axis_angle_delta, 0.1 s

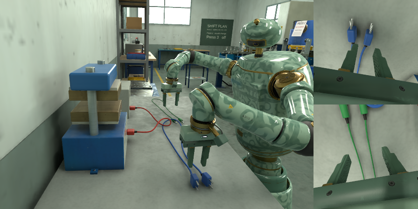R 496 -202 78, 1 0 -100, 97 24 1, 64. L 516 427 82, 0 -13 -99, 100 8 -1, 32. Base. Camera 705 1002 441, -10 -95 -29, -99 10 3

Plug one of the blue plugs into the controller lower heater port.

right position: -0.3 0.1 -0.3; rotation: -0.10 0.33 -0.94 2.1; gripper: 6.7
left position: 0.0 0.0 0.0
base: 0.0 0.0 0.0
